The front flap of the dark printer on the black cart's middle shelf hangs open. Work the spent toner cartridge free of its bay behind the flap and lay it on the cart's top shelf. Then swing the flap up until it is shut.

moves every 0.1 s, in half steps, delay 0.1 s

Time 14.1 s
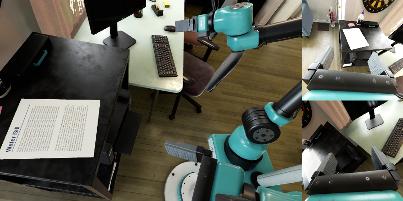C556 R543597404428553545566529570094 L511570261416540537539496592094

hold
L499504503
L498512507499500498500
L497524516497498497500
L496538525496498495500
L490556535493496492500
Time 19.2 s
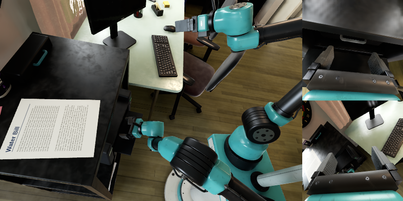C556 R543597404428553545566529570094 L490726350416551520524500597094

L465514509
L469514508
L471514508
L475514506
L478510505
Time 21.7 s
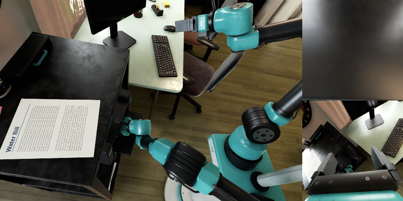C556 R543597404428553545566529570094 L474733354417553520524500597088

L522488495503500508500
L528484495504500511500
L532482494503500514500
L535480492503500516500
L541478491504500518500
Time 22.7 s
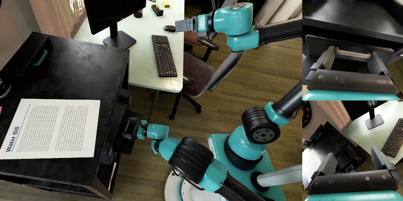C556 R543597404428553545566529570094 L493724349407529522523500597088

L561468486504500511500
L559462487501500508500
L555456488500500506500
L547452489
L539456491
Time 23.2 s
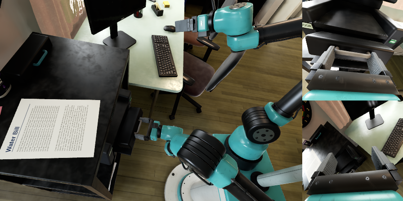C556 R543597404428553545566529570094 L511713345405520523523500597088

L527466493
L516476497
L506488498
hold
L500498500501500504500
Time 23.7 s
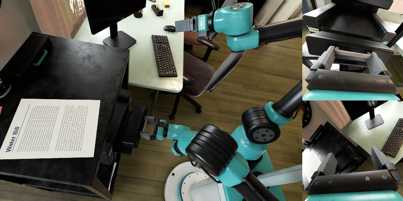C556 R543597404428553545566529570094 L516707344405520523523500597088

hold
hold
L501488502
L501472504501498502500
L501450508501496504500
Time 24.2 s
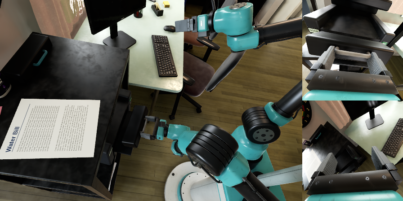C556 R543597404428553545566529570094 L516705344404519522523500597088

L502430512502496506500
L505414515500496506500
L506404517500496506500
L504402518502496506500
L504398518502494506500
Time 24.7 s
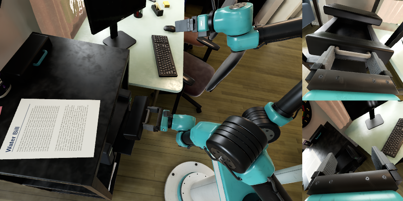C556 R543597404428553545566529570094 L517684348403516519519500598088

L504398520502494506500
L504400520502496506500
L502400518500496506500
L500400519500496506500
L496402520
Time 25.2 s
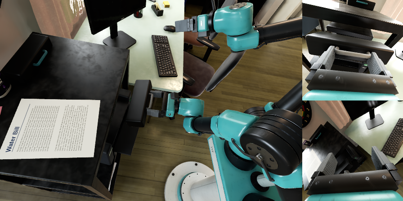C556 R543597404428553545566529570094 L518657353402513514514500599088

L492400521502498506500
L484402522
L476402523501498504500
L462412525
L451424529
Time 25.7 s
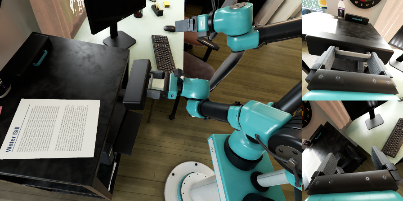C556 R543597404428553545566529570094 L514630359401511512512500599088

L435440532499502503500
L423456536500504500500
L415476537499506496500
L412490540498506494500
L411506538500506494500
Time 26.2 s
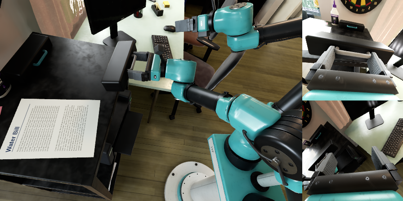C556 R543597404428553545566529570094 L494618368402514515515501599088

L413514537500506494500
L420524533498506494500
L432536529500504494500
L451544518499502492500
L470548510497502492500
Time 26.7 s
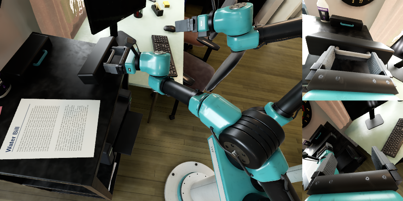C556 R543597404428553545566529570094 L474623377404521520520500598088

L489544504497500492500
L502540499499500490500
L509538497497500486500
L511534496497500486500
L512524498499500490500
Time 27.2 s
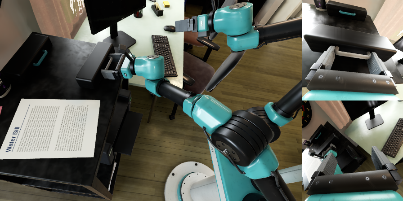C556 R543597404428553545566529570094 L471634378407531519520500598088

L508518499499500492500
L504510501500500494500
L503512501500500494510
hold
L503512501
